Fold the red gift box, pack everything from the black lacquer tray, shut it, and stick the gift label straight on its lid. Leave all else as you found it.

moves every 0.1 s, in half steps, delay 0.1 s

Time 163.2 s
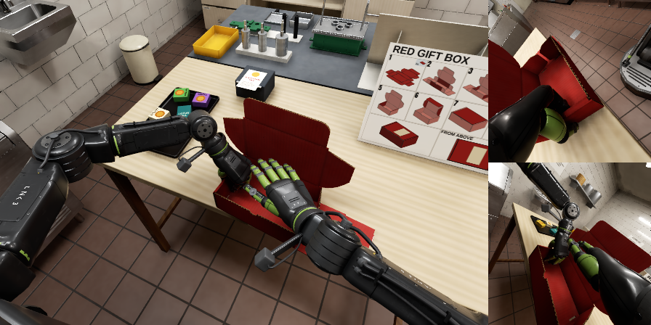C550 R508641331486593535466462586029t559600577i527641600m504647608r483642601l459618590e579604241 L484669365489599513415484550004t515471624i521452625m504451624r488450621l473452609e401608345

Rt479482512m501418442r507407457l518421476
Rt482488506r508447441l514440455
Rt489495502i500491504m500496472r503487461l508479457
Rt496497500m500501493r499500484l504499482
Rt499497501i500496502l502501495
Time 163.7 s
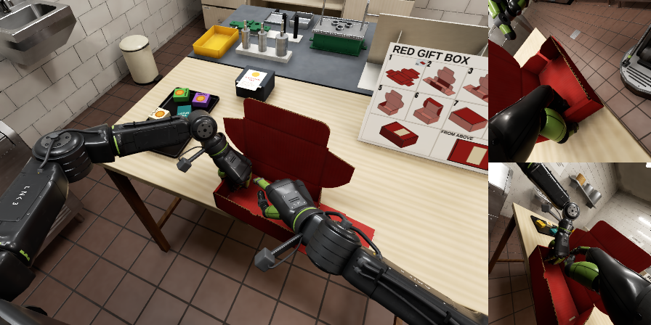C550 R508641331486593535466462586000t534581594i529614619m505540566r490537565l477536561e579604241 L484669365489599513415484550004t515471624i521452625m504451624r488450621l473452609e401608345

R477504506497506497500r500501496l501501497 Lt503484496i499509496m501504499
R439512521491516491500t500498501e468508588
R410516533489524485500l500500498e443510630
R402516536489526485500l500500499e422510637
R413520531490522487500e416508618
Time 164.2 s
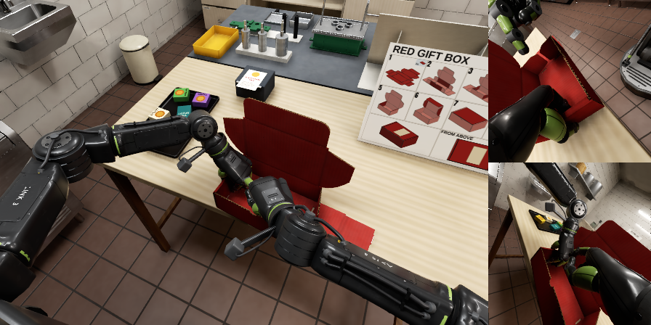C550 R499644335495595531473469591000t533578595i529610621m505540564r490538559l478538555e572605257 L484669365489599513415484550004t516472624i522452625m505452624r488450621l473452609e401607345

R432528525493516490500 Le503498501
R451534518497510495500
R465540514
R478532510
R491516504
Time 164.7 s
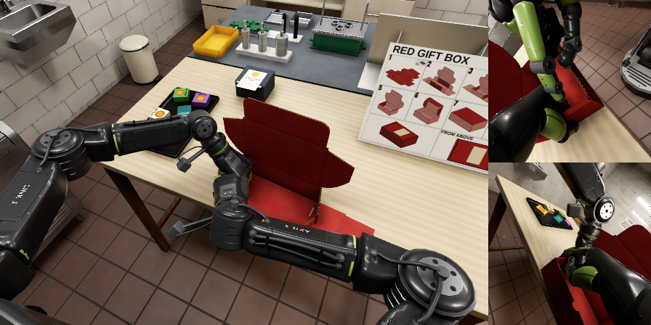C550 R483652342506597525483476596000t533578595i529610621m505540564r490538559l478538554e556610278 L484669365489599513415484550004t516472624i522452625m505452624r488450621l473452609e401606345

hold
R499498498
hold
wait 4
R501508497
R500518496
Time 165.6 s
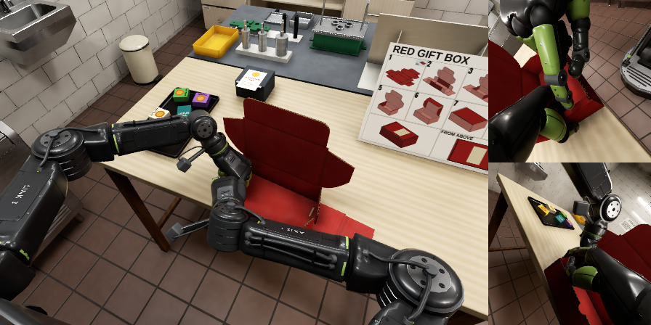C550 R482655342506596526483476595000t533578595i529610621m505540564r490538559l478538554e555612279 L484669365489599513415484550004t516472624i522452625m505452624r488450621l473452609e401606345

R499522494
R497520495
R497520495
R497522493
R497520495i500496502 Lm500505497
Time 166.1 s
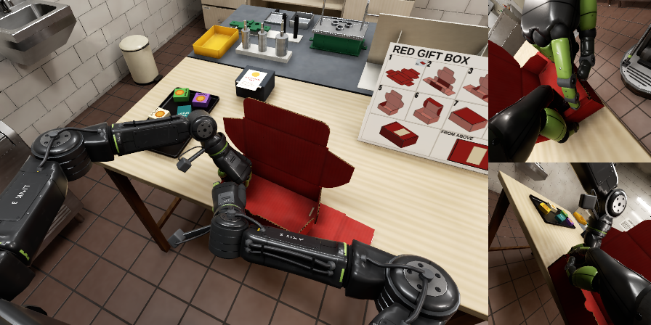C550 R481659341506596527483474595000t533578595i528613620m505540564r490538559l478538554e555615278 L484669365489599513415484550005t516472624i522452625m505452624r488450621l473452609e401606345

R498514496495500498500i501494502
R499512498
hold
Ri502493503
Ri502492504
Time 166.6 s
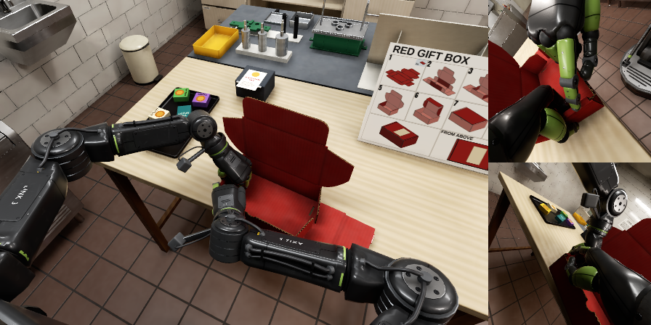C550 R481660341505596528483473595000t533578595i528616618m505540564r490538559l478538554e555617277 L483669365489599513415484550004t516472624i522452625m504452624r488450621l473452609e402607345

Ri502491504
R500518496i502490504
R502524495i501488505
R503528492i501487505e498500501
R503530492i501485506
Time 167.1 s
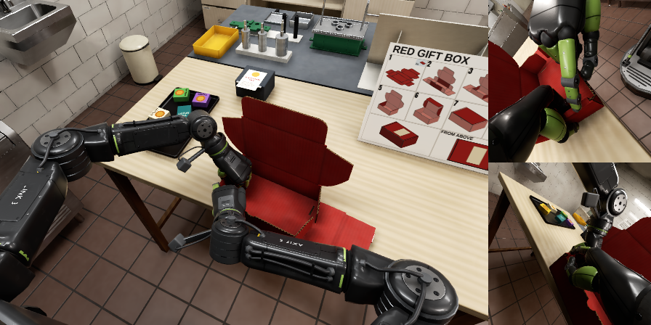C550 R481661341505596529483472595000t533578595i529618618m505540564r490538559l478538554e555617277 L483669365489599513415484550005t516472624i522452625m504452624r488450621l473452609e402607345

R504528494
Ri501482507
Ri500480508
Ri500479508
Ri500478508
Ri499477509
R500522496i499475509
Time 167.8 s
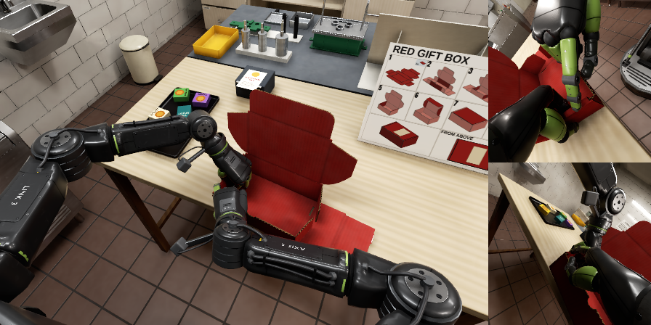C550 R482661340504595531483470594000t533578595i530619617m505540564r490538559l478538554e556617276 L483669365489599513415484550005t516472624i522452625m504452624r488450621l473452609e402607345

R501506497i499474509
R502488499i499474509
R503474501i498472508
R508464498491498495500i498476506
R529458496496488500500i498484502
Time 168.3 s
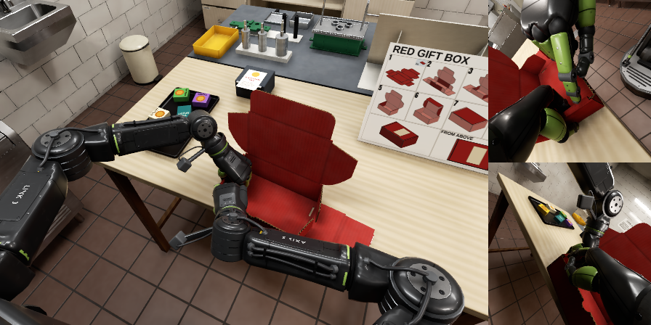C550 R482657341505596528483473595000t533578595i530602624m505540564r490538559l478538554e556614277 L484669366489599513415484550004t516472624i522452625m504452624r488450621l473452609e402606345

R550450494498476505500i500509498
R565456492498468505500i500515497e568452429
R570462494501464506500i500515497e561450423
R566478500500464504500i500510497e548460432
R563490504498464505500i501508497
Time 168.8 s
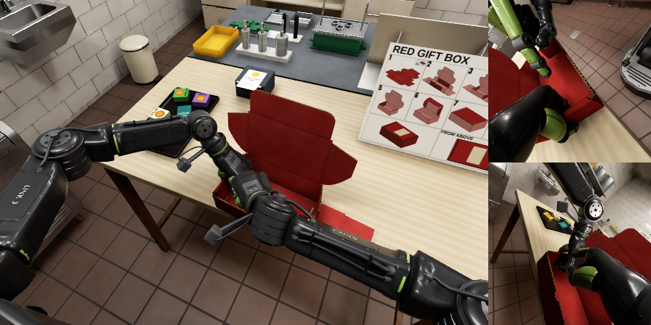C550 R495647339496597526464475590000t533578595i528602624m505540564r490538559l478538554e569604263 L483669366489599513415484550004t516472624i522452625m504452624r488450621l473452609e401606345

R559498508497466503500
R558498511499468503500
R557500509499470503500
R556500507499470503500
R554502508499466503500
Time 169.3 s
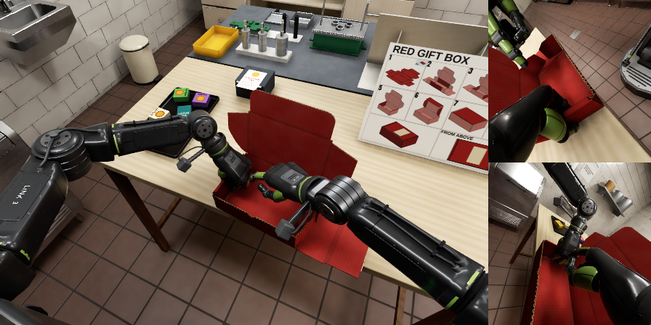C550 R511646342485597521439474575000t533578595i529610621m505540564r490538559l478538554e575597252 L483669366489599513415484550004t516472624i522452625m504452624r488450621l473452609e401607345

R554502508499464503500 Lt503483495i498508497
R540500506499472503500
R516498501
hold
R497500499500500500500
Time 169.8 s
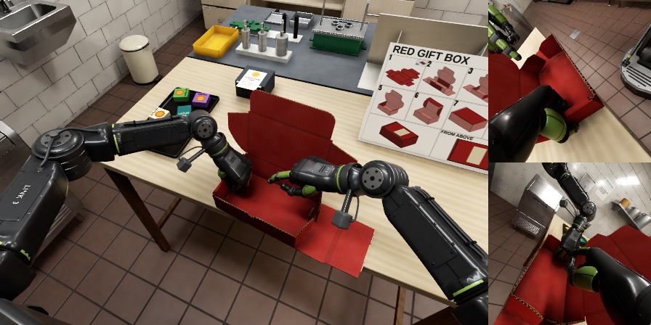C550 R522646343478596516423473558000t533578595i529610621m505540564r490538559l478538554e575606252 L483669366489599513415484550004t516472624i521452625m504452624r488450621l473452609e401607345

hold
hold
Rt500498503m500499501
Rt498483516i498499501m500498513r500500501
Rt493452530i496497502m500513543r500501503l500500501
Rt487427527i495494503m500547557l501501503
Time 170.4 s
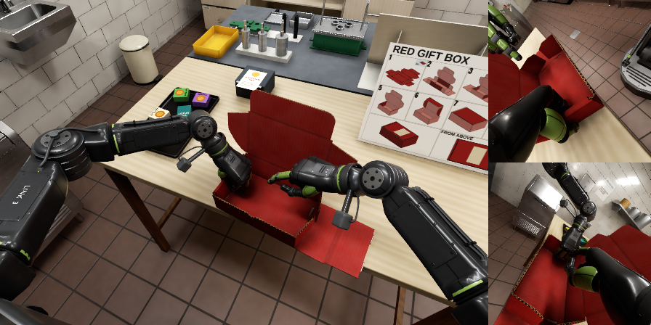C550 R522646343478596516424472558000t533574599i529610621m505539567r490538559l478538554e575606252 L483669366489599513415484550004t516472624i521452625m504452624r488450621l473452609e401607345

Rt487432514i496496502m501559545r500502505
Rt488450500m501550520r500501504l501500502
Rm501527502l500500502
Rm500514500
Rr500501501
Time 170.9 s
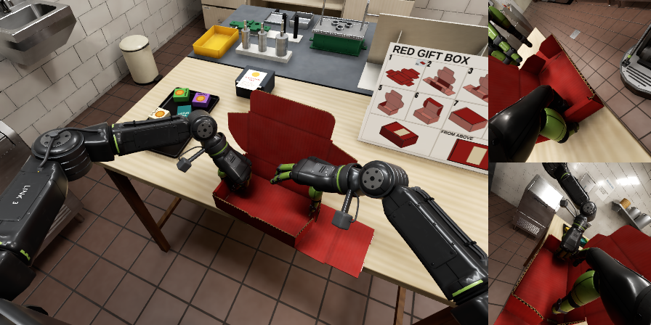C550 R522646343478596516423472558096t517491624i523605624m506599625r490539565l479538558e575606252 L483669366489599513415484550004t516472624i521452625m504452624r488450621l473452609e401607345

Rl500501501
R501496497496506506500t500509501i500491501m500488500r500501501
R506494495490520516500m500488500
R512494492485530525500t500509501i500492501m500489500
R514496491482532528500t499506500i501494500
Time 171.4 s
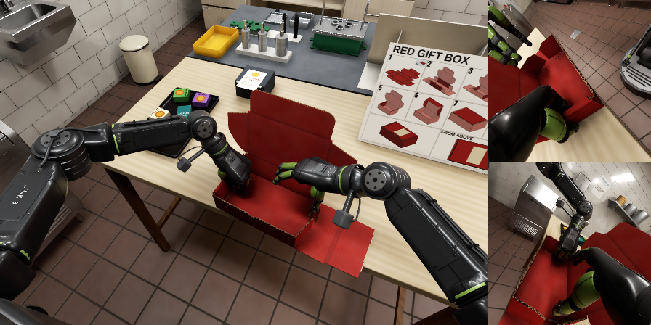C550 R523645343474595515429471564088t516495624i523598625m506597625r490540566l478539559e575606251 L483669366489599513415484550004t516472624i521452625m504452624r488450621l473452609e401607345

R512494492482530528500t500508501i500495501m500497500r500500499
R511494490483530525500t500503500i500497500m500499500r499500500e509494476
R511496490483532525500
R512494492483532525500r500500501
R511496490482530528500
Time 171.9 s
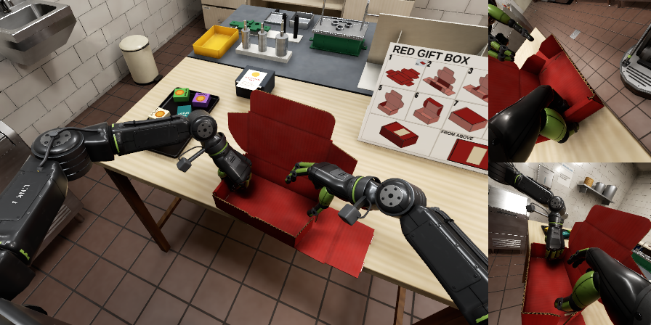C550 R526644340454588511460468586075t515502625i523592625m506592625r490540566l478539559e578606243 L483669366489599513415484550004t516472624i521452625m504452624r488450621l473452609e401606345

R511494490482530528500
R511496490481532526500
R511496490483532525500
R511496490483530525500
R508494490483530525500
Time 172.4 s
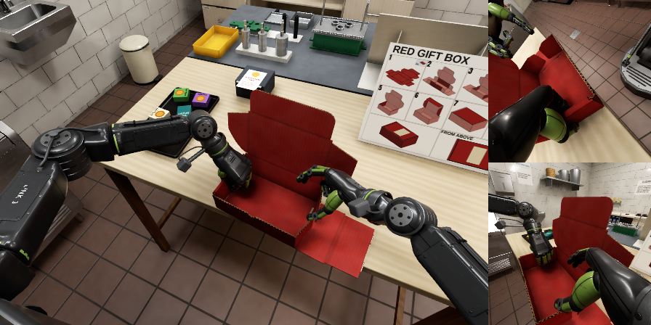C550 R529643338436576513494478597076t515502624i523592625m506592625r490540566l478539559e580605236 L483669366489599513415484550004t516472624i521452625m504452624r488450621l473452609e401606345

R508494490484532527500e505478478
R510496489482532528500e505472482
R508498490481530526500e503472488
R506502493481530526500
R499508498490524527500
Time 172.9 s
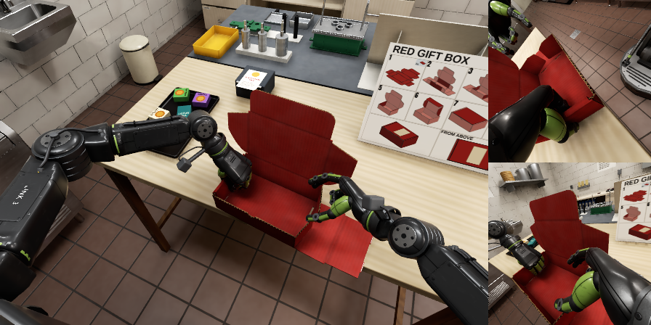C550 R532642336424560522526497596076t515502624i523592625m506592625r490540566l478539559e581599230 L483669365489599513415484550004t516472624i521452625m504452624r488450621l473452609e401607345

R494520501502510523500
R493526503512500521500
R495530504516498521500
R494532507518498520500
R491534509518498520500
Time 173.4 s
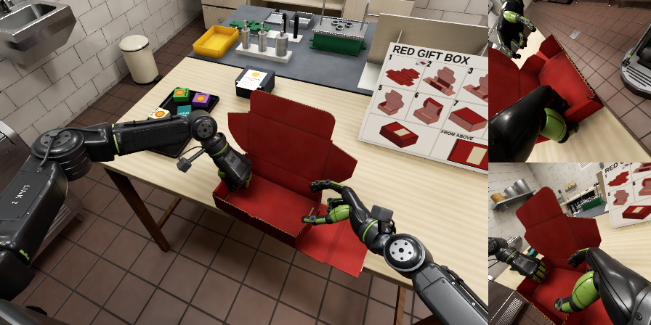C550 R531647337414542531534502594076t515502624i523592625m506592625r490540566l478539559e581612227 L483669365489599513415484550004t516472624i521452625m504452624r488450621l473452609e401606345

R490534507516498519500
R493520503510498511500
hold
hold
hold
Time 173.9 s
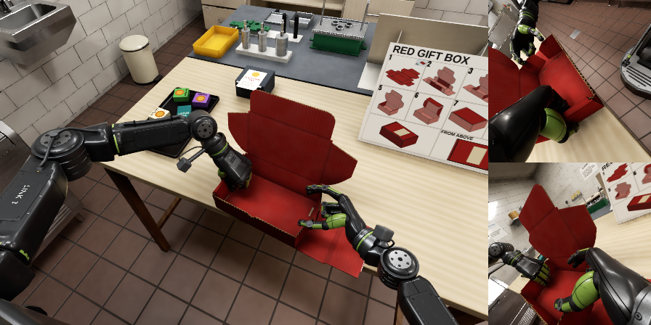C550 R529652339409527532532495594076t515502624i523592625m506592625r490540566l478539559e575631226 L483669365489599513415484550004t516472624i521452625m504452624r488450621l473452609e401606345

R497498499
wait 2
R496498500
hold
Lt502483495i499507498
hold
Rt500502500i500499500m500499500
R496502500500502500500t500512500i500488500m500488500
R496510500t500512500
R496516500502502499500t500501500i500499500m501500500
R496518500502502499500t500510499i500496500m500496499r500500498l501500499
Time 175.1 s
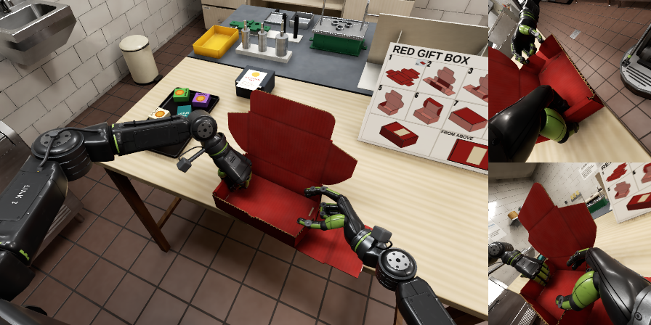C550 R529654338410527533533496594058t516510624i523583625m506583625r490540566l478539559e575631226 L483669365489599513415484550004t516472624i522452625m504452624r488450621l473452609e401606345

R494518501502504499500t499503500m500497500r500500499l501500500
R494520501t499511499i500492500m500491499r500500499l500500499e488524497
R496522500500504500500t499522496i499487498m499486497r500500497l500500498e487526495
R495522498500504500500t498524495i499486498m498486497e489522494
R495520498500504500500t497512498i500493499m498494499r500500497l501501497e489520494
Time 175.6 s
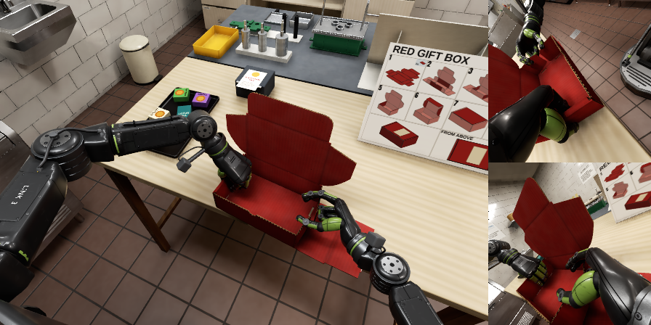C550 R528657339411527536536493593039t519522624i523576625m508576624r490540565l479539558e572636225 L483669365489599513415484550004t515472624i522452625m504452624r488450621l473452609e402606345

R496522500498504501500t496498501i500502501m498502502r500500497e489520494
Rt496489503i501507501m498504502l501501498
R497522497496502502500t495487503i500507501m498504502r500500497l500500498
Rt494486502m498504500l500500498
Rt494486501i500503500m498504500r500501498l500501498
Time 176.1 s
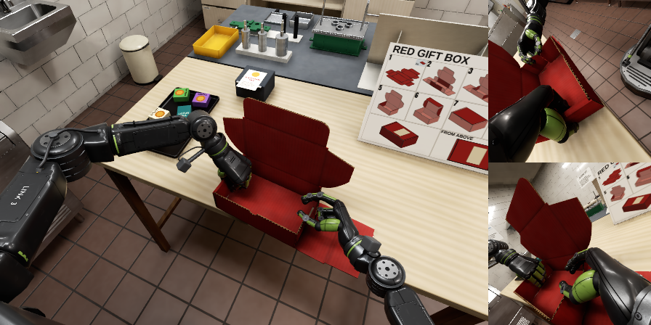C550 R528657339412527540538490592026t522533622i523574625m508573625r490540560l479540555e571639224 L483669365489599513415484550004t515472624i522452625m504452624r488450621l473452609e402607345

Rt493488501i500502500m498504500r499501500l500501500
Rt492489501i501502500r499501502l500500502
Rm498503501r500500503l500499503
Rt492491501i500502500r500500503l500499503
Rr500500503
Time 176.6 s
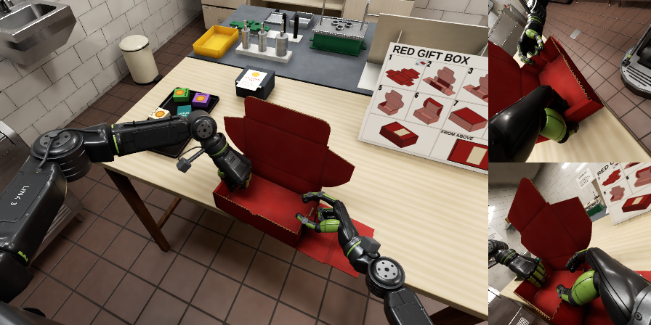C550 R528657339412527540539491592038t523524623i524577625m509577625r490541561l478540555e571639224 L483669365489599513415484550004t515472624i522452625m504452624r488450621l473452609e402607345

Ri500501500m497502500l501499502 Lt502487497i499505498m500504498
L494508501t501495499i500502499m500501499
Rr500500501 L494504501t500501500i500499500m500499500r500499500l500499500
Rr500500501l500500501 L492502502t500503500i500497501m500497500r500496500l500496500
L492500502t500505500i501492502m500495500r500494500l500495500
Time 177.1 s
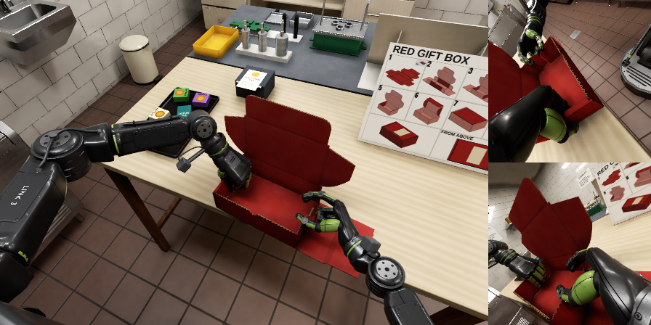C550 R528657339412527540539491592040t523523624i524579625m509578625r490541564l479539558e571639224 L483669365489599513415484550006t515473624i522452625m504451624r488450621l473452609e402606345

Rr500500501 Lt500509500i500480500m500484501r500486501l499484501
Lt500504500i500479499
Lt500498500i498482497m500489501r499491501
Lt500493500i499495499r499495500l500493499
Li500502500
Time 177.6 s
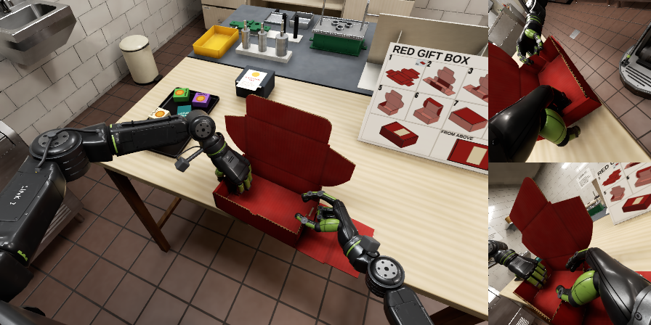C550 R528657339412527540539491592041t523523624i524579625m509578625r490541565l479539558e571639224 L482669366489599513415484550031t515479624i522431625m504435625r488436622l473435610e401606345

hold
Ll500499500
hold
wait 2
L503498501
hold
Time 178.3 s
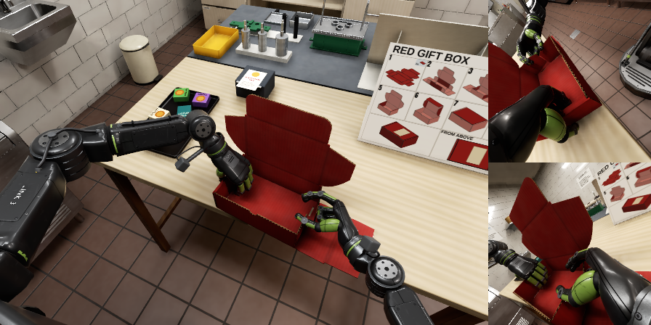C550 R528657339412527540539491592041t523523624i524579625m509578625r490541565l479539558e571639224 L482669366489599513415484550024t515473624i521433625m504434625r487433622l473431609e401606345

L500500500
hold
L498498501t500506500i500495500m500494500r500494500l500494500
L496492502
L495488503
L495486503499500498500
L494472505497500493500
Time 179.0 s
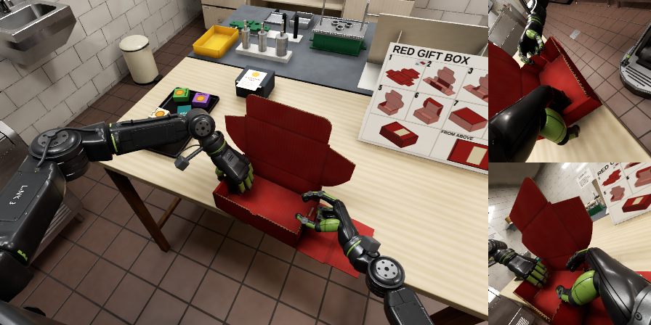C550 R528657339412527540539491592041t523523624i524579625m509578625r490541565l479539558e571639224 L482668366489599513415484550035t515478624i522428625m504428625r487427622l473426609e401606345

L493448508490502483500
L491430509485502478500
L490422511485500476500
L484440512490500483500
L476476515494500492500
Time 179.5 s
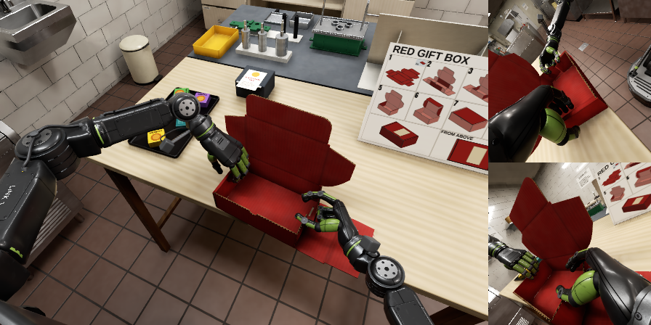C550 R528657339412527540539491592041t523523624i524579625m509578625r490541565l479539558e571639224 L480654368504600504414502551035t515479624i522428625m504428625r487427622l473425609e394605344

L477506513
L491522504
L502528499e502506499
L504534498i499499501
L502536499m500498501
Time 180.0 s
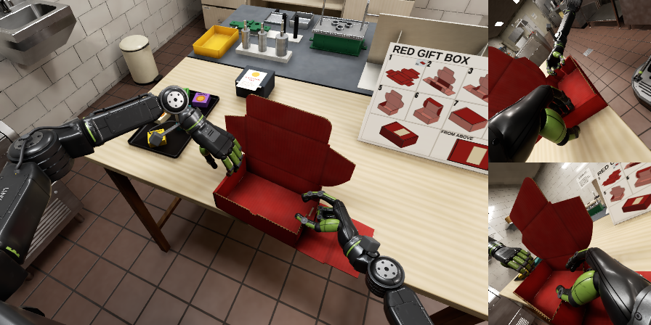C550 R528657339412527540539491592041t523523624i524579625m509578625r490541565l479539558e571639224 L477653370509600501414508551034t515479624i522429624m504430624r487427622l473425609e392606344

L500536500i499496502m500496502
Lm500495503
Li500494502m500494503
Li500493502m500493503
Lm500492504
Li499492502
R497508499t492490501i500503501m497502501 L498530501i499491502m500491504
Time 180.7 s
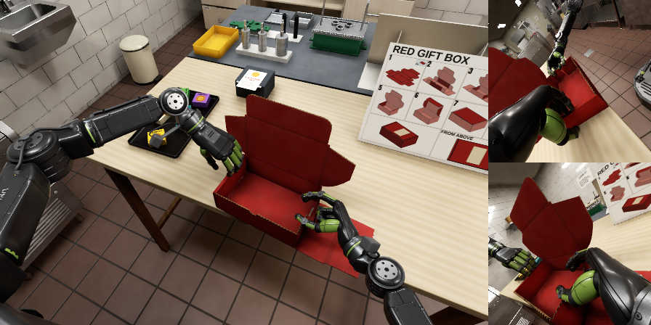C550 R527657339412527540539491592041t523523624i524579625m509579625r490541565l479539558e571639224 L478653369511599501415509551033t515479624i521431624m504431623r487427622l473425609e392606344

R497482499t492480502i500510502m498512502r500500501l500500501e507490497 L498528501i499491502m500490504
R514470491495504503500t494474501i500519501m499523501 L498522501i500491502
R541470479493514503500t497475499i500520499m499524499 L496518502i500498500m500490505
R554486469490520502500t499482497 L496514502i501504499m500489506
R549512468489520501500i500509498 Li501505499m499489506
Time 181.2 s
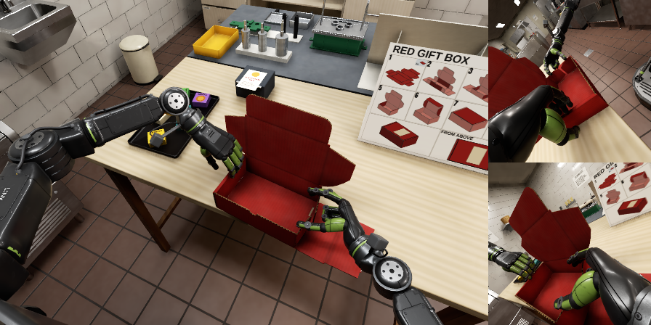C550 R531653337414528542543495590085t516498625i524597627m507600626r490541566l478539559e574633221 L478653370510599501415508552038t515479624i520422626m505430623r487427622l473425609e391606344

R536534479492514497500m500502500 Li500504499m499489505
R518554492494506496500 Li500502500m499488505
R496548506 Lm498488505
R474526516499500498500
R463508524 Lm498487504
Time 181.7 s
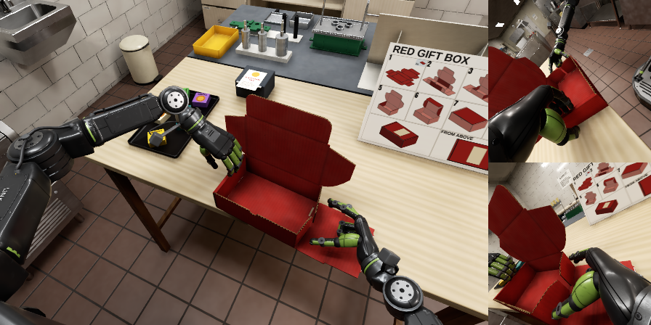C550 R539662333419532549552500585096t515488623i524605624m506607625r490541566l478539559e574633215 L477653370510600501415508551035t515479624i521427625m505429625r487427622l473425609e391606344

R461502525 Lm498487504
R464502523 Lm498487504
R465502520 Lm498487504
R462500522t502502501i500501500 L499520498m498486504
R462498522
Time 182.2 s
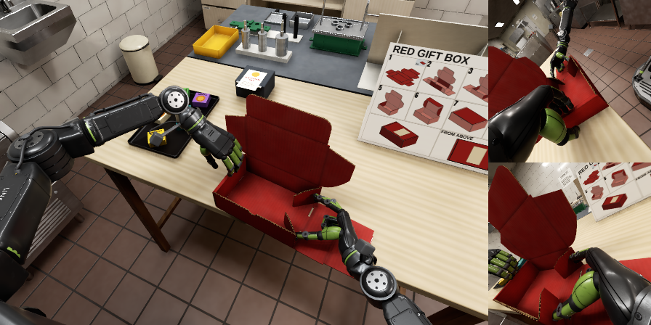C550 R531664339419533549552500585096t513488623i524605624m506607625r490541566l478539559e575631224 L478653370510600501415508551035t515479624i521427626m504429625r487427622l473425609e391606344

R465498520
R466500518t502499500 Lm499486504
R469500519t502498499
R469498519
R469498519t501497499e491504528
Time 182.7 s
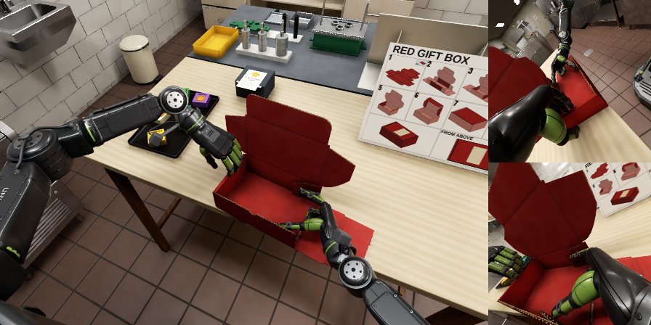C550 R522664344420533550552500585096t516490624i524605625m506605626r490541566l478539559e575628233 L477653370510599501415508551036t515479624i521427626m504428625r487427622l473425609e391606344

R469498519m500502499e490506527 Lm501503499
R475498512e494500525 Lm501510497
R486496502m500502499e498498514 Lm501511496
Rt499498500e499500503
Rt499498499m500502500 Lm500503499
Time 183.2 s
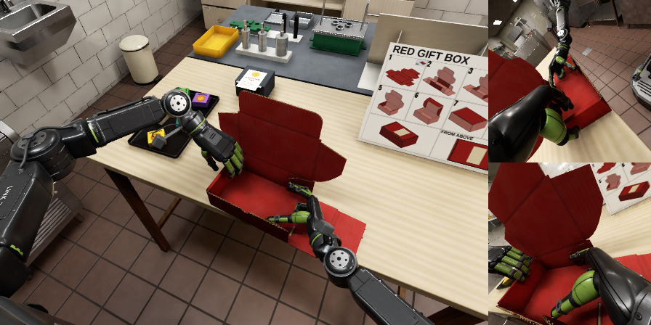C550 R515664348420533549552500585096t516488623i524605625m506606625r490541566l478539559e574628239 L477655370508600501414506551038t515479624i521427626m504424626r487427622l473425609e391607344

hold
hold
hold
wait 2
R501500497 L498496496
hold
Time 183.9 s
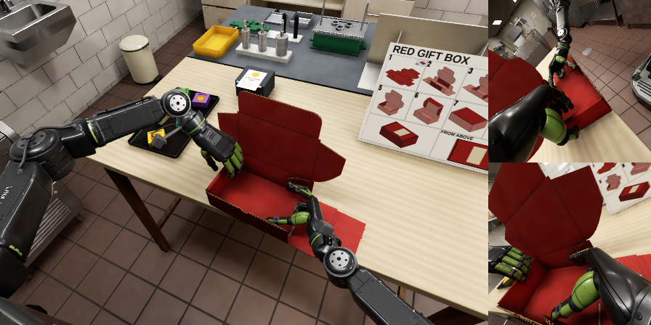C550 R515664348420533549552500585096t516487623i524605625m506607625r490541566l478539559e574628239 L477655370508600501414506551036t515479624i521427626m504427625r487427622l473425609e391606344

Rt499499499m499500500
Rm499500500
Rm499500500
Rt500501500m501500500
Rt500502501m501500500
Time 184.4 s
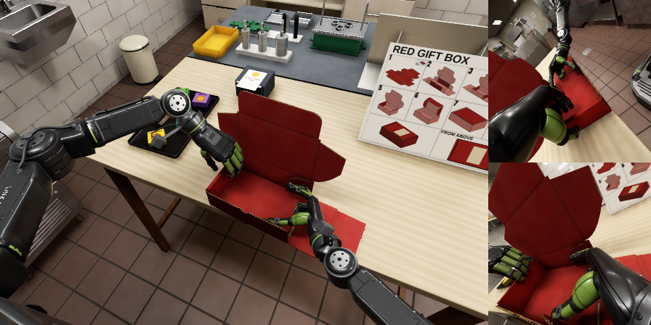C550 R516664348420533549552500585096t515487622i524605625m506607625r490541566l478539559e574628239 L477655370508600501414506551036t515479624i521427626m504427625r487427622l473425609e391606344

Rt500503501
Rt500504501
L499494498t500496500i500506500m500505500r500505500l500505500
Rt500502500 L504474494
L515456489499496503500t500496500i500506500m500505500r500505500l500505500
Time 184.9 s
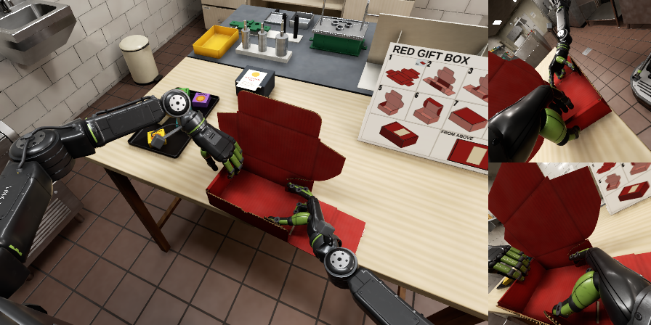C550 R516664348420533549552500585096t515493623i524605625m507606626r490541566l478539559e574628239 L477655370508600501414506551035t515478624i521428626m504428625r487428622l473426609e391606344

L538468472500488509500t500496500i500506500m500505500r500505500l500505500
Rm500501499 L558494458499482512500i500506500m500505500r500505500l500505500e538476507
L557524461498484510500t500496500i500506500m500505500r500505500l500505500e539492504
Rm499502499 L543544469t500496500i500506500m500506500r500505500l500504500
Rt501499500 L529562478501498502500t500496500i500506500m500506500r500505500l500504500
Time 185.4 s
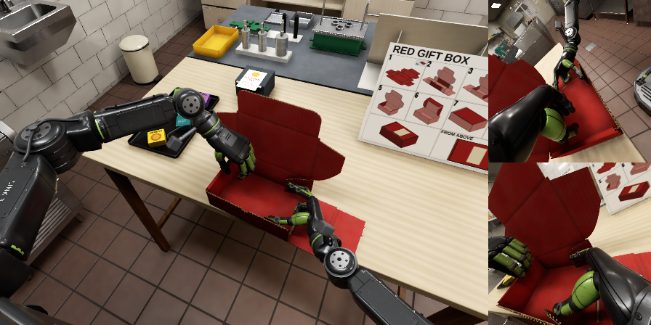C550 R516664348420533549552500585096t515494623i524605625m507606625r490541566l478539559e574628239 L487651363500600501409500542020t515473624i521438626m504437626r487436622l473435609e398601345

L521570484t500496500i500506500m500506500r500505500l500504500
L514564487t500496500i500507499m500506499r500505500l500504500
Rm500501500 L509556491t500496500i500506499m500506499r500505500l500504500
L504546494t500496500m500505500r500505500l500504500
R501492497m500501501 L498536496t500496500i500502500m500504500r500505500l500504500
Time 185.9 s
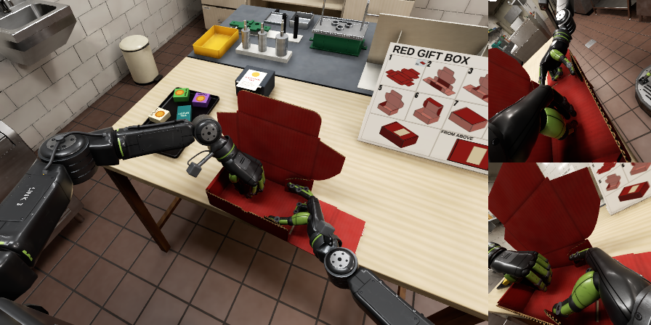C550 R516664348420533549552500585096t516494623i524605625m506607625r490541566l478539559e574628239 L493669359499600501409499541005t515467624i521448625m504446625r487444622l473441609e403610344

R515470489501498502500 L496522500500500500500t500495500r500504500l500504500e504504498
R531448481 Lt499495500l500504500e504504498
R543438478503498501500 Lt499494500
R546442475503496501500m500499500 Lt499494500
R556454468501498502500t500498500
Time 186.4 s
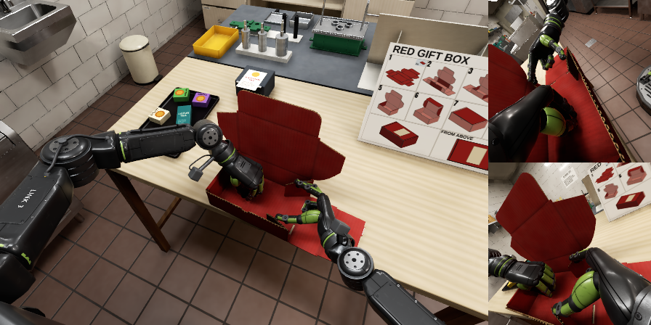C550 R521655344419532549552499586096t516494623i524605625m506607626r490541566l478539559e577621234 L494671359499600501409499540000t516463625i521450625m504450625r487449622l473447609e404611344

R567464458501500502500t499496500 Lt500485495i499507498m500503499
R571472454t499495500 Lt501473488i499513494m501506497
R566480456502498499500 Lt502469485i498515493m501507496
R548490467507494486500 Lt502473488i498511494m501504498
R528498476512488474500 Lt503469484i496514493m500504498
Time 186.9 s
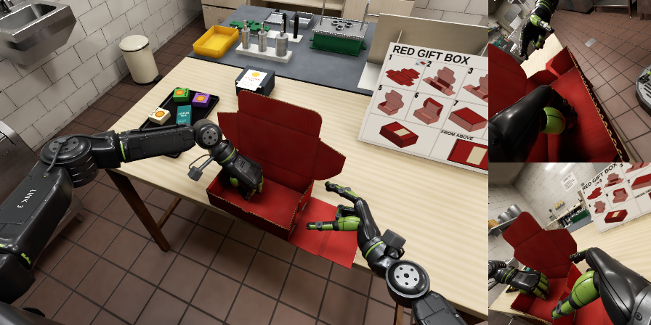C550 R538645333418531549551499586096t515488623i524605625m506606626r490541566l478539559e580618217 L493671359499600501409499540000t516458624i524452625m504454623r487449622l473447609e404611344

R516502482514488469500
R512506483514488467500 Li499516493
R510504484514488467500
R512504483514488467500
R512504483512488468500
